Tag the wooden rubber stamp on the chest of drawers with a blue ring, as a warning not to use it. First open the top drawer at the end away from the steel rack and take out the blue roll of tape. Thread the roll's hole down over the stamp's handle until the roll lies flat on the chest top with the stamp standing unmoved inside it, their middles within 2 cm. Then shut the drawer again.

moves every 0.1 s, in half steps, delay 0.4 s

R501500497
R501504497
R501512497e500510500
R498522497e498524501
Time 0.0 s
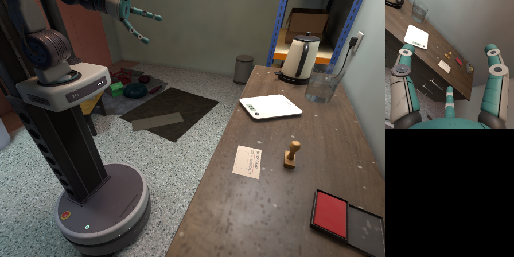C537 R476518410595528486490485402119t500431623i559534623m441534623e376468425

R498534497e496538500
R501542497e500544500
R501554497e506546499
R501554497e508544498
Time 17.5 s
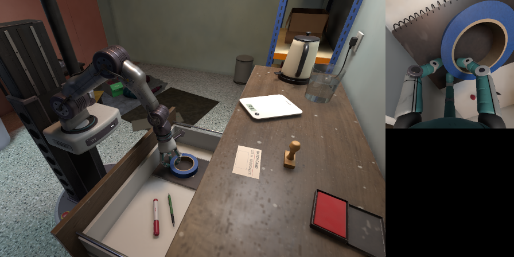C537 R481652398513599496526493404025t500481623i517510624m484509623e441549409

Rt500507497i489494494m507496496
Rm507496496
Ri489493495
R499498498i490494496
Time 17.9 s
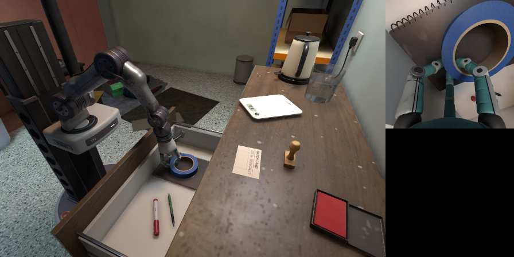C537 R481652398513599496526493404020t500483623i516509624m487507623e441549409

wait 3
R497492499500502500500
R499484498
R502468499
R503452496
R505436488500502496500i489493494m506498497
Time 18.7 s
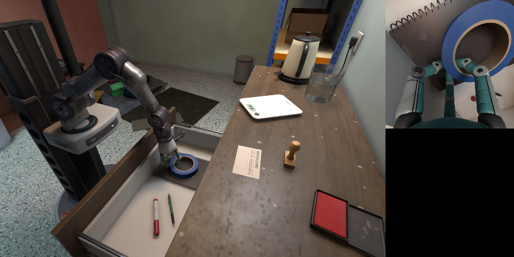C537 R481652398513599496526493404018t500484623i516509624m488507623e441549409

R509422475498506492500i489493494m506498497
R512412464497510486500i489492494m506499497
R513408454495512482500i489492494m506499498
R514408447495512482500i489492494m506499498
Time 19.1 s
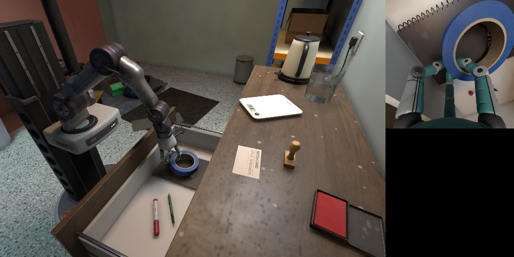C537 R482645398513599496525493404018t500485623i516509624m488507622e439546409

R513410442495512482500i489492494m506499498
R516412438494514485500i489492494m506499498
R518416433494514485500i489492494m506500498
R521428427494512490500i489492494m505500498
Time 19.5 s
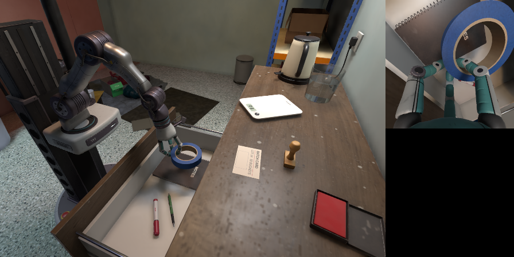C537 R485628390522597492518488402018t500485623i516509624m488507622e430538409

R526444419497512495500t501504498i489492494m505500498
R537460415499512498500t501504498i489492494m505500498
R547470412500512500500t501504498i489492494m505500498
R552478416500510500500i489492494m505500498
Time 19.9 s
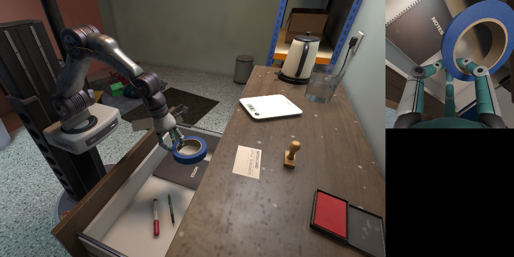C537 R489611378531594486507483402018t500485623i516509624m488507622e423533407

R551484423500508500500t501504499i489492494m505501499
R540488441500506500500t501504499i489492494m505501499
R526490460499504498500i489492494m505501499
R512492480i489492494m505501498
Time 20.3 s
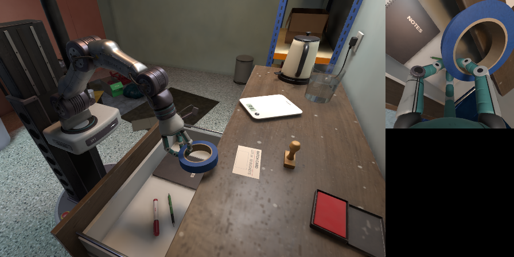C537 R497603362530594484499483401018t500485622i516509624m488507622e428539400

Ri489492494m505501498
Ri489492494m505501498
Ri489492494m505501499
Ri489492494m505501499
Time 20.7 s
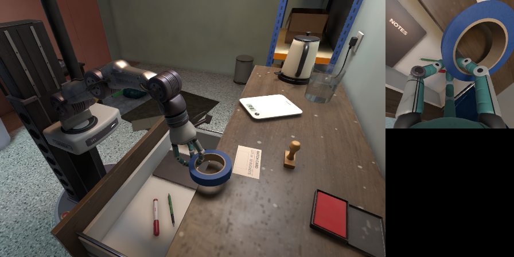C537 R504602351528594483496483401018t500485623i516509624m488507623e439557391

Ri489492494m505501499
Ri489492494m505501498
Ri489492494m505501498
Ri489492494m505501498
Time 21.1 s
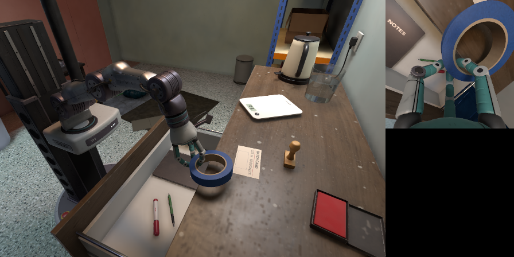C537 R504602351529594482496483402018t500485623i516509624m488507623e439558390

R499502498i489492494m505501499
R501508497501500502500i489492494m505501499
R501516497i489492494m505501499
R501518497501500502500i489492494m505501499
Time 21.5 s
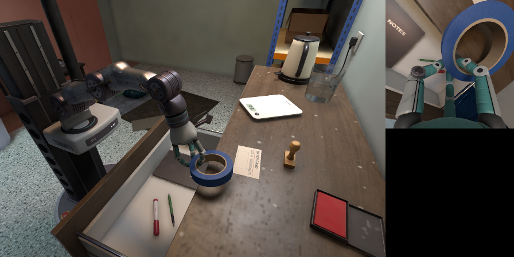C537 R505602351529594482496483402018t500485623i516509624m488507622e439558390

R499516498i489492494m505501498
R499514498i489492494m505501498
R497510499t500502499i494496497m503501499
Rt500501500i499500500m500500501
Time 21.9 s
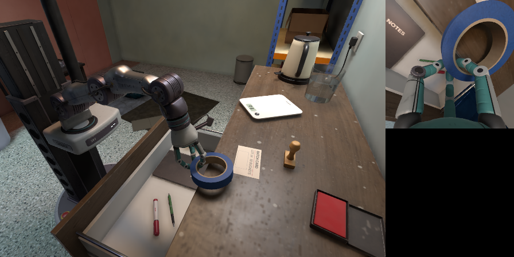C537 R505604351528594483496484401018t500485623i516509624m488507623e440561389

Rt500498500i502501500m498501500
Rt500496500i503502500m496502500
hold
hold
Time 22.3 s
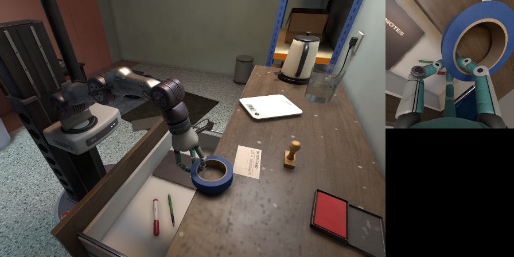C537 R505607351528595483496484401019t500485623i516509624m488507622e440561389

Ri499500499m498501500
Rt500499500m498501500
Rt500495500i502501499m495503500
R497496499
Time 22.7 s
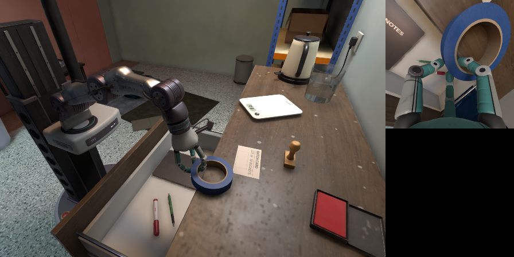C537 R505607351528595483496484401026t500481623i519511624m484509623e440560389

Rt500495500i503502499m495503500
R499496498i502501500
hold
hold
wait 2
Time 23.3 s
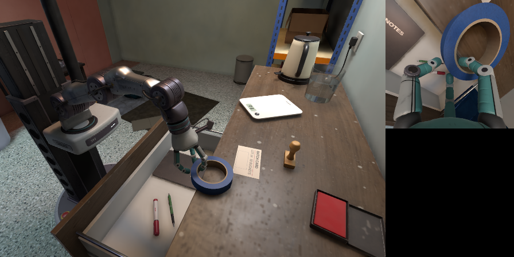C537 R505606351528595483496484401035t500475623i521512623m479512623e440561389

hold
R496498500
hold
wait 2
R497486502498504492500
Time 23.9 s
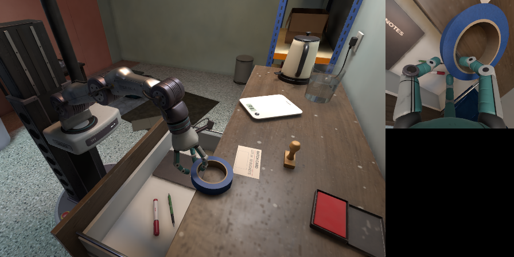C537 R505606350528594483496484401038t500475623i522513623m478513623e440561389

R495476503495508482500
R490476506493516474500
R485484506493520472500
R483492507496522468500
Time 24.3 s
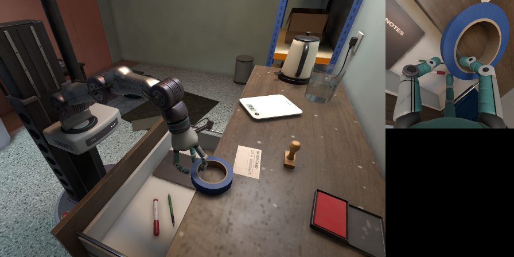C537 R505605350529594482495483402038t500475623i522513623m478513623e439558390

R483496507496522468500
R484498509498522467500
R486500508500520468500t500494500i505503500m495503500
R489500504500520468500
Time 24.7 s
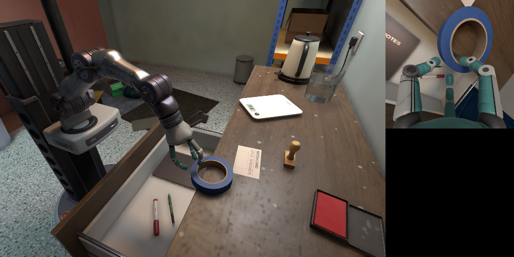C537 R503602352544586474479481404038t500475623i522513623m478513623e430543396

R490502503502520467500i505503500
R492502502503520464500
R492504502503518464500
R494504501504516466500
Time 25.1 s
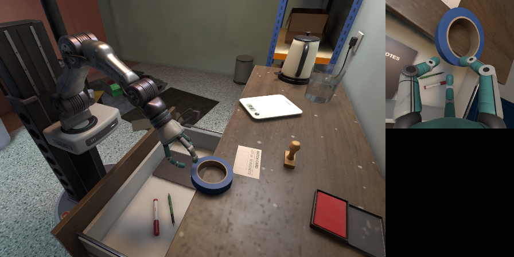C537 R501601353557574465462487409045t500470623i525514623m475514623e423535400

R496504500504516466500
R497506499506514465500
R497508499505514463500t500494500i505503500m494503500
R497508499506512462500t500493500i506503500m494504500
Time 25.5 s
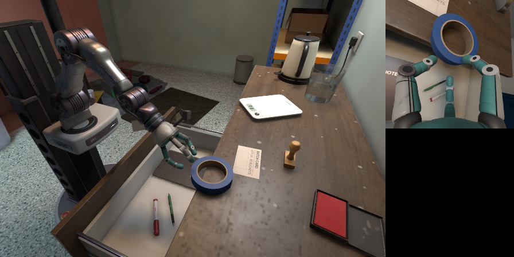C537 R500602353569560458448500414050t500469623i528516623m473516623e421534401

R497508499506512462500
R499508498506510462500t500497500
R501508497506508462500
R501508497506508462500
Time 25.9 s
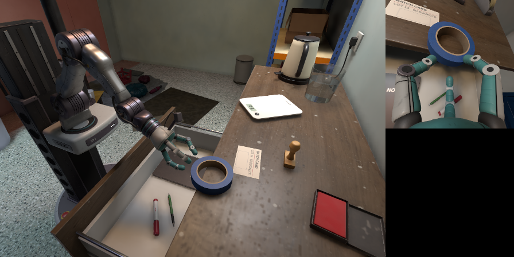C537 R500603353577543453442517420057t500465623i531518623m470518623e423535400

R501508497506506462500
R501508497507504464500
R501508497507504467500
R499504498503502477500
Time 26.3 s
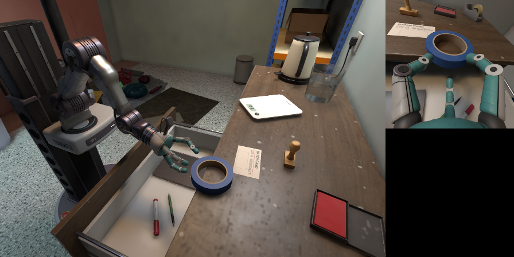C537 R500604353582526450444533424063t500462623i533519623m467519623e427539397

hold
hold
hold
hold
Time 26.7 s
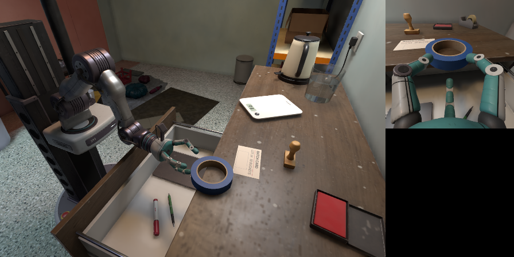C537 R501606353585508448452550428063t500462623i533519623m467519623e434548393

R508498493t500502500i497498500m503498500
R519498489t500507499i491495498m508495499
R523498487t500505500i496497500m504498500
R519498489t500504500i497498500m503498500
R512498493500500500500t500505499i494497499m506497499
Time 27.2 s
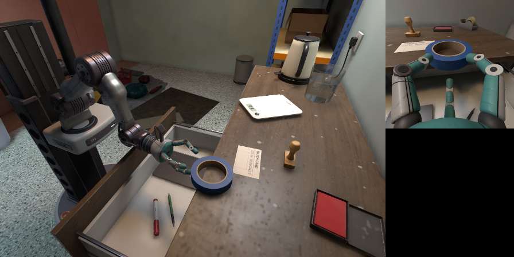C537 R501605353585507448452550428063t500462623i533519623m467519623e434548393

Rt500500501i500500501m500500501
Rt500505500i493496499m507496499
Rt500503501i498499501m502499501
Rt500501500i499499500m501500500
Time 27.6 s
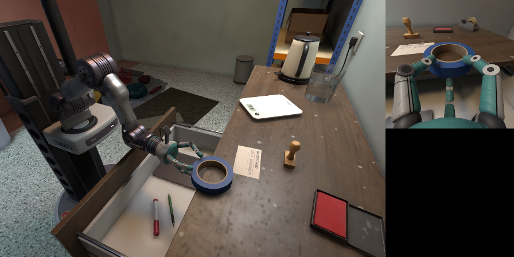C537 R506605350585507449452550428050t500468623i527516623m473516622e435550393

R497500499t500504499i495497499m505497499
Rt500510497i488493496m512493496
Rm512493496
Rt500511496i486492493m515491493
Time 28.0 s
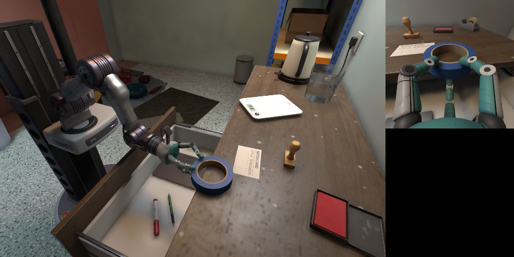C537 R506605350585507449452550428042t500471623i523513623m476514623e435550393

R497500499t500507497i488493494m515492494
Rt500508497i487492494m517490493
hold
Rt500508498i486492494
hold
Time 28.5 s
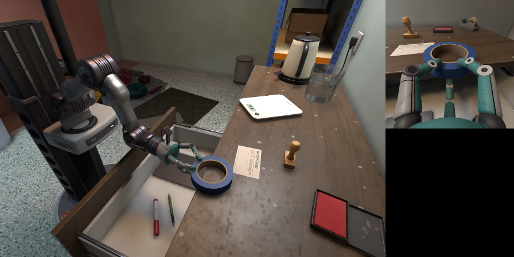C537 R506605350585507449452550428031t500479621i518510621m479512622e435550393

Rt500508497
hold
Rt500509496i485492492m519489491
hold
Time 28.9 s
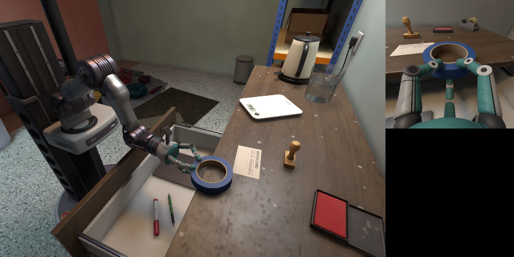C537 R506605350585507449452550428030t500480621i517510622m478513623e435550393

hold
R499494498
R499486498
R502470499
R505458497
R517454497499498498500
R532458496
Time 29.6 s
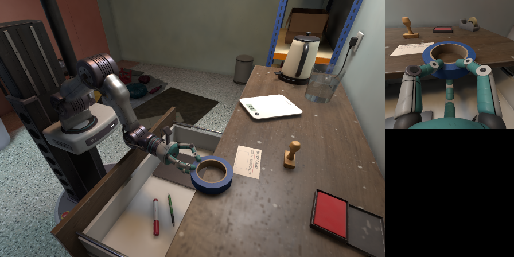C537 R506605350585507448452550428028t500481621i516509621m478513623e434549393

R555464497499494498500
R571468497499494498500
R581472498499492498500
R585472496498492497500
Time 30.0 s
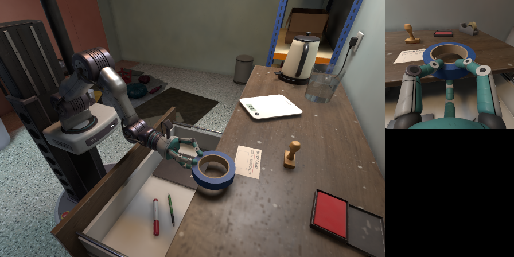C537 R508598350586507449453550427028t500481621i516509621m478513623e432545395

R586472498500492496500
R586472498500494496500
R580472499499494498500
R568476499499494498500
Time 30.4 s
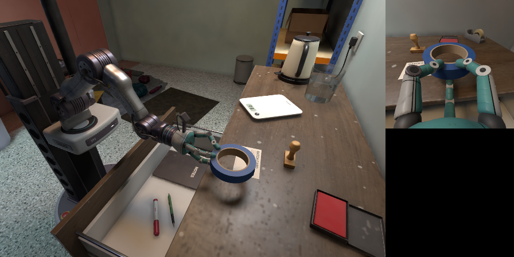C537 R523592349588506453456550425028t500481621i516509621m478513623e436550396

R550482499
R534488499
R516492500499498498500
hold
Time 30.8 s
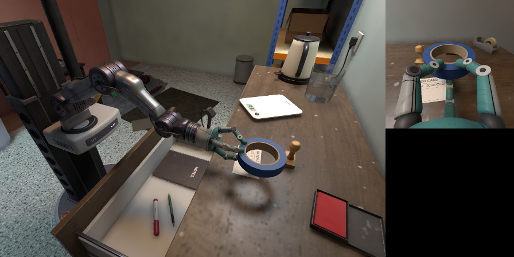C537 R540586348590505457460550423028t500481621i516509621m478513623e443559395

hold
hold
hold
R504498507499498498500
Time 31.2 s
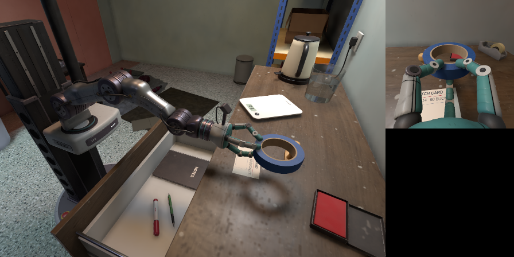C537 R547584348591504458462550422028t500481621i516509621m478513623e445564395

R513498516499496498500
R523496529499494498500
R530496538500492500500
R536496544500490500500
R538496548501490497500
R536496544501492497500
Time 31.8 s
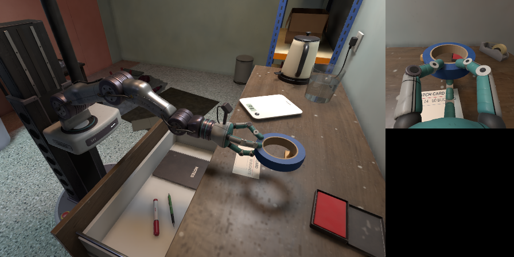C537 R549584350591503459463550422028t500481621i516509621m478513623e446566396

R530498538499492498500
R521502525
R514506513
hold
